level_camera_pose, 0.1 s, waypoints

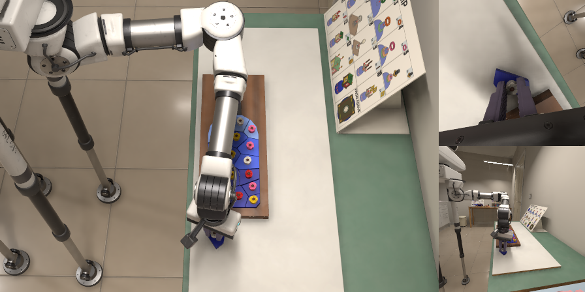R -18 1213 472, 0 100 1, -91 0 41, 16. Base. Camera 1246, 0 86 50, 100 0 0
R496803368500600501409500541016 B500500500

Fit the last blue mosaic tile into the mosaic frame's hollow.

R496793369500600501414500551000
